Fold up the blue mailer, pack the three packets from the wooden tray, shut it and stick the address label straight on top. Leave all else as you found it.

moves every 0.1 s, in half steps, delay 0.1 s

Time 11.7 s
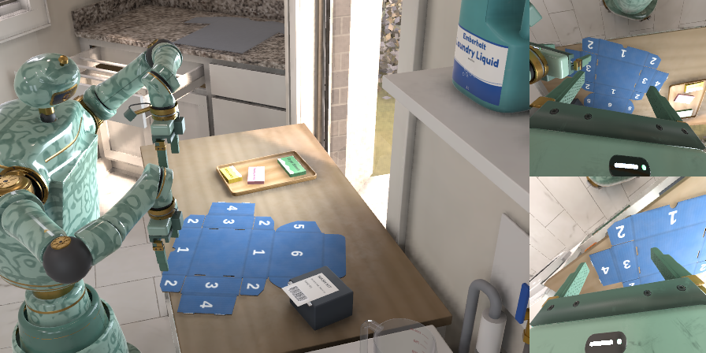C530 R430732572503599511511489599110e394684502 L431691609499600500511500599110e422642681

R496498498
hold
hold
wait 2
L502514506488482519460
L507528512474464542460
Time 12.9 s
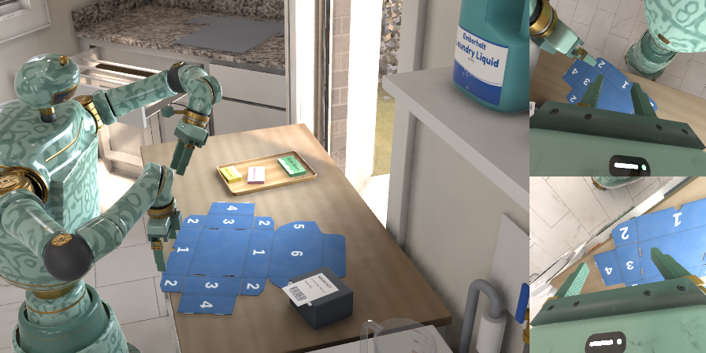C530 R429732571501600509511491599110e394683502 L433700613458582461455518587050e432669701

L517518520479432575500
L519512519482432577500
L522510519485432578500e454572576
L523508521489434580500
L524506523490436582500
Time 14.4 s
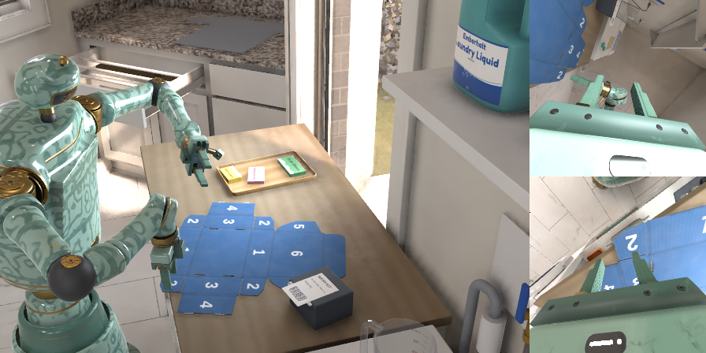C530 R429754571500600509512491599049e393697502 L450715631535515407533406497050e402693747

L500564531497448589500e509466492
L496572531500446590500
L491574534502444589500
R500500500 L485576536504442585500
L481574541509438582500
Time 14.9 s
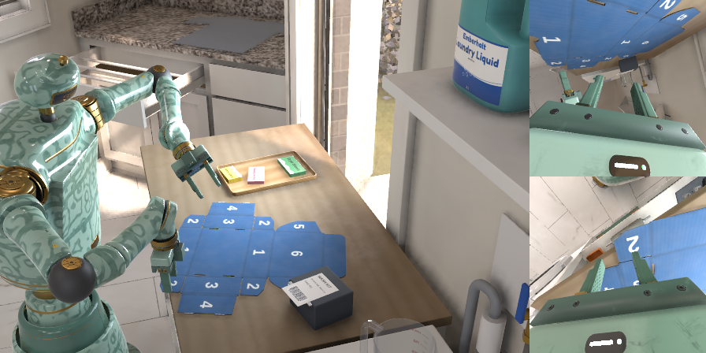C530 R429755571501600508511492599049e393697503 L450735641549556433587469538050e406683745

L477570543513434581500e538466462
L474562542516430578500e540458458
L473552540521430574500
L472540534524432568500
L475526528526438559500
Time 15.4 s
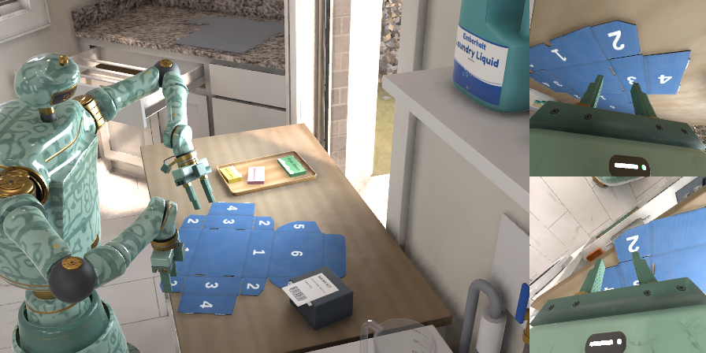C530 R429755571501600508511492599049e393697503 L444751652528590467556513582050e414675736

L479512520523448547500
L483502511519460533500
L490500504512478519500
hold
hold
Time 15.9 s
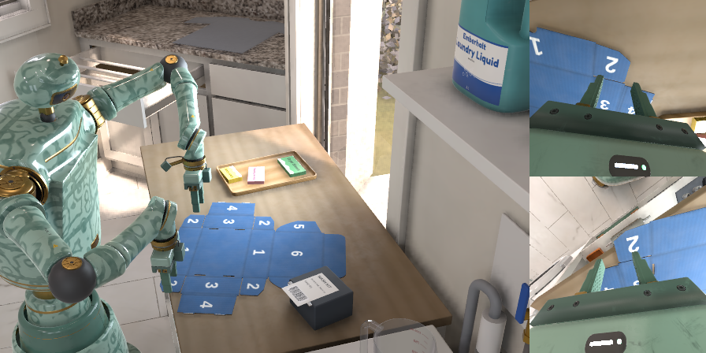C530 R429755571501600508511492599049e393697503 L438755657499600491512509599050e421668725

hold
E502501
E519505
E548514
E582523
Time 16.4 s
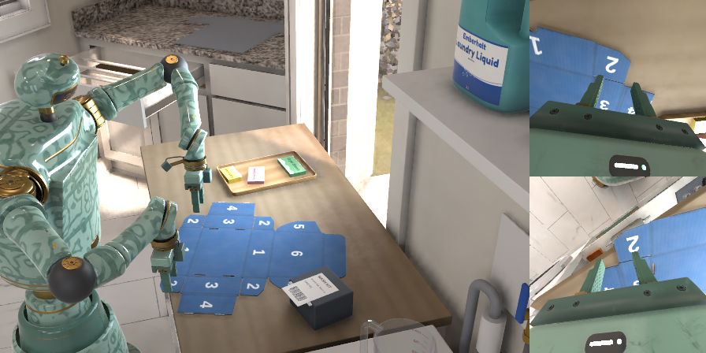C530 R429755571501600508511492599049e393697503 L439755657499600492512508599050e421668724

E606530
E613532
E600529
E570520
hold
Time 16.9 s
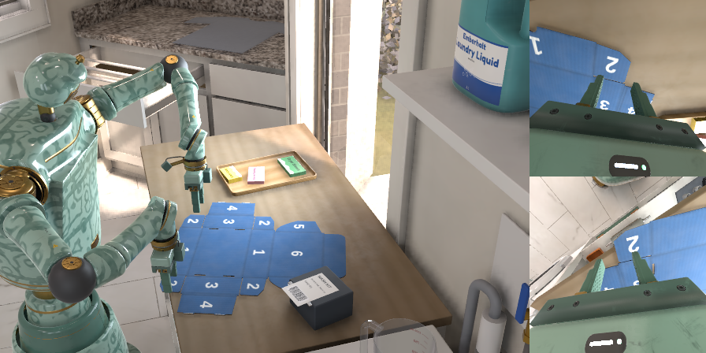C530 R429755571501600508511492599049e393697503 L439755657499600492512509599050e421668724

hold
hold
hold
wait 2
R502500502
R511502507
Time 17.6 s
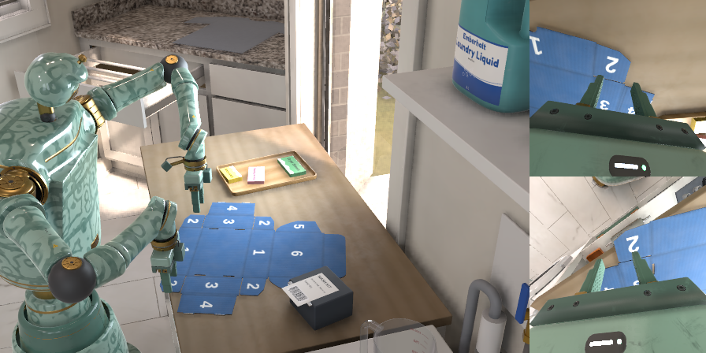C530 R429755571501600508511492599049e393697503 L439755657499600492512509599050e421668724

R519508514 L498504500
R514528516 L494526499
R505546513 L490546499
R499546508 L492546497
R500534504 L496536496
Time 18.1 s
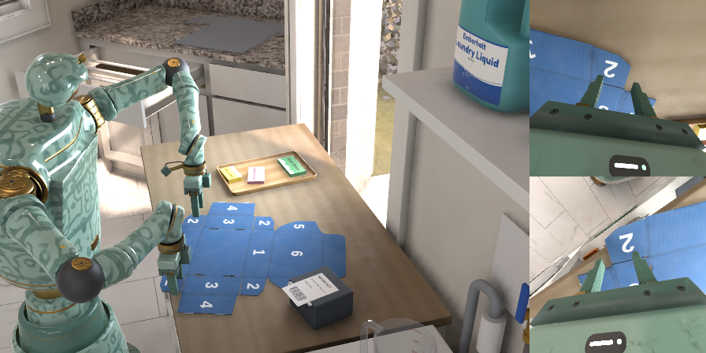C530 R432761574500600508511492599049e396701506 L438760656499600492512509599050e423671723

R500528502 L498520496
L502510498
hold
hold
R501516514 L501508488
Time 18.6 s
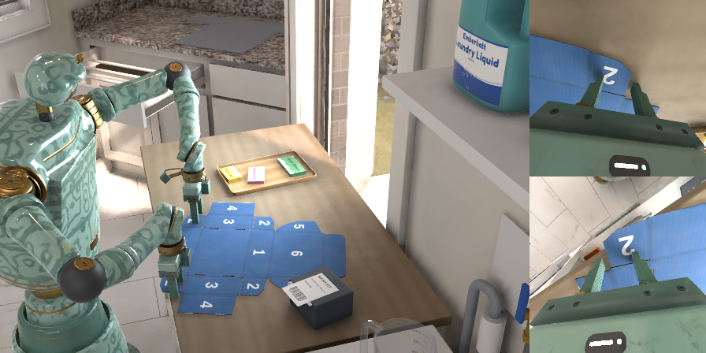C530 R432762575501600506511494599050e397702507 L437764656500600493512507599050e424673722

R504504524 L498502478496498502500
R504492524 L498492478
R502480516 L499482488
R498466516506500499500 L497466488
R498458520 L496458481
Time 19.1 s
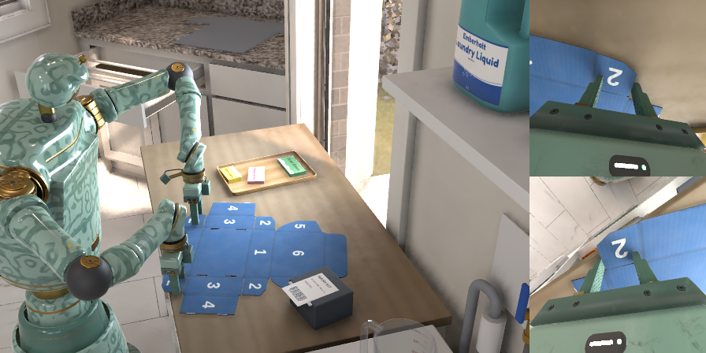C530 R433761577500600506511494599051e399701509 L437763654499600493511507599052e425672720

R501456528510500499500 L495456471490502501500
R504458537516500498500 L496458463484502502500
R505466545520500498500 L494464457480500502500
R505476549522500498500 L493474451478500502500
R507488553526500497500 L493488447474500503500
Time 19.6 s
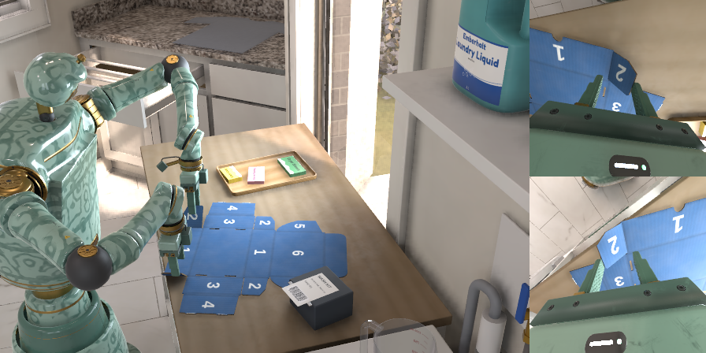C530 R433749583502599513511487598052e401695510 L436750648499599486511514598052e423666721

R506500555528500497500 L494500445471500505500
R508514557528500497500 L494514445471500505500
R508526555528498499500 L493526447471500505500
R507540549526498499500e491564507 L493538453473500505500e510544499
R508550543522500498500e489566507 L494548459479500506500
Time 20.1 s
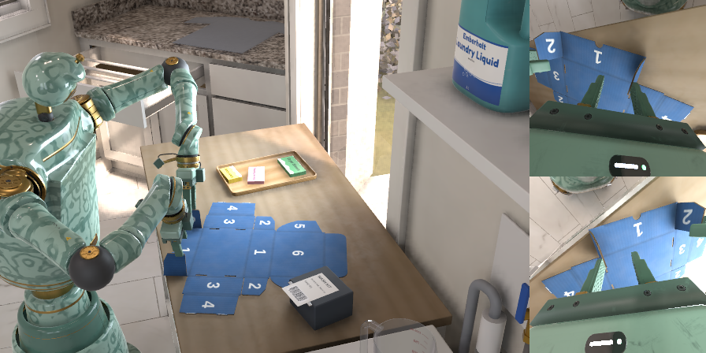C530 R434743597504594534510466593047e402698512 L435745634497594465511535593047e424670721

R506544537521500496500 L500538462482500502500
R499530528513500495500 L495528471486500499500
R498532520506500497500 L494530481492500499500
R501528510502500500500 L499526492498500500500
R501494490496500502500 L501494508506500499500
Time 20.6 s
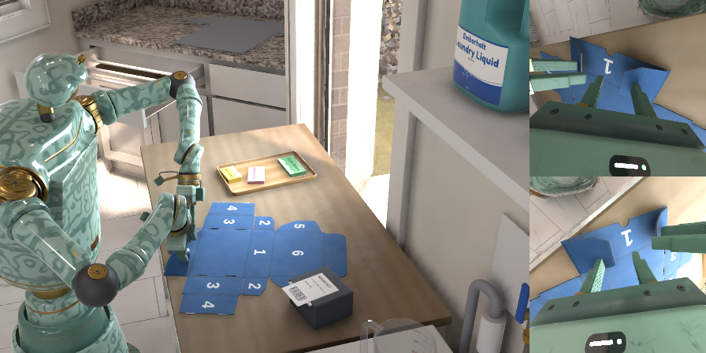C530 R435754605505589546510454588049e401711514 L434756626495588453510547588050e427680718

R497452476490500501500 L502454524512500499500
R494426465484500500500 L502426536516500498500
R502420458480500502500 L510420541520500498500
R538444448479500504500 L546444541520500498500
R573476439481500504500 L586476539516500498500
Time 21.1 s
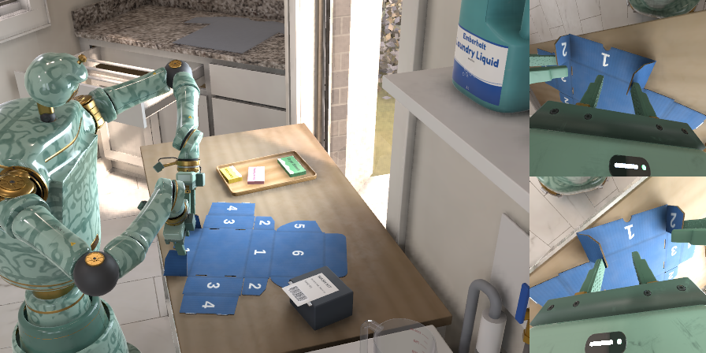C530 R435742598505593536510464593049e403700512 L435744633496593464510536593050e424669720

R589508439484500502500 L605506537516500500500
R591526439486500501500 L605526537516500500500
R589532439486500501500 L603532537514500497500
R587534441484500500500 L603534537514500497500
R589536441484500500500 L603536539516500498500
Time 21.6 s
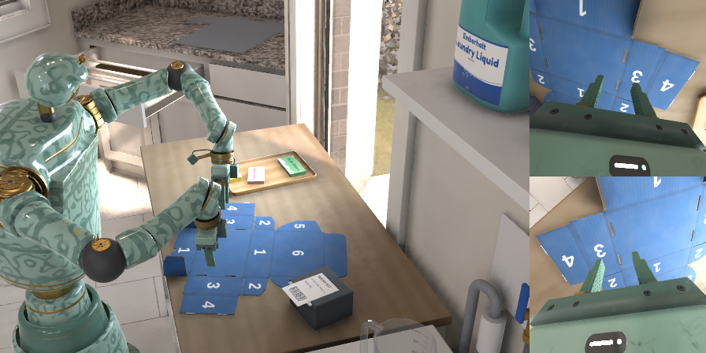C530 R461745581502598521511479597049e408696519 L465747644497598479511521597050e429673712

R587536441484500500500 L599536536517500496500
R571530451486500501500 L581530531513500495500
R552520465490500499500 L560520522508500497500
R528508481494502497500 L533510511
L510502503502500498500
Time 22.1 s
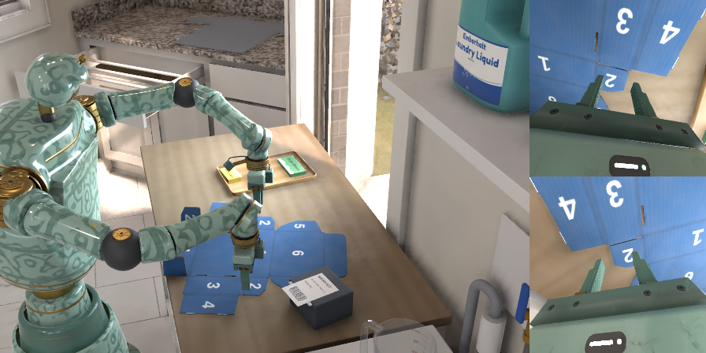C530 R479753569500599510511490599049e414698529 L485755652498599490511510599050e433680702

R500500500498500498500 Le500492496
R498500500
hold
R500502500 L500504500
R506522505 L500524496500498498500
